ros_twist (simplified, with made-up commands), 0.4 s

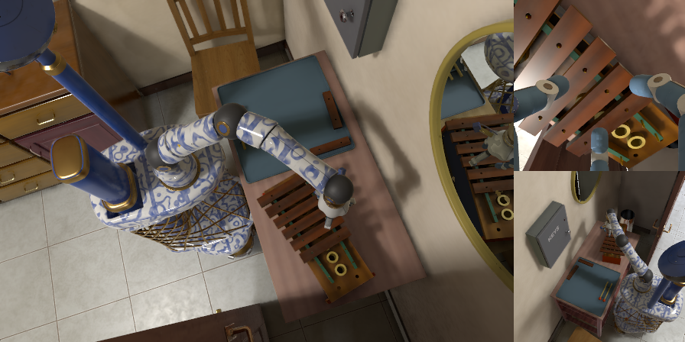R 514 -332 236, 1 1 -100, 43 -90 0, 63, tips 0 -39 147, 34 20 147, -34 20 147. Base. Camera 340 -539 1400, -1 33 -94, 95 -30 -11

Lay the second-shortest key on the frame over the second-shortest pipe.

twist: {linear: {x: 0.095, y: 0.203, z: -0.071}, angular: {x: -0.01, y: 0.00, z: 0.57}}
gripper: {position: 0.063}
thumb: {thumb_x: 0.000, thumb_y: 0.000, thumb_z: 0.000}
index: {index_x: 0.000, index_y: 0.000, index_z: 0.000}
middle: {middle_x: 0.000, middle_y: 0.000, middle_z: 0.000}
cmd_vel: {linear: {x: 0.000, y: 0.000}, angular: {z: 0.000}}
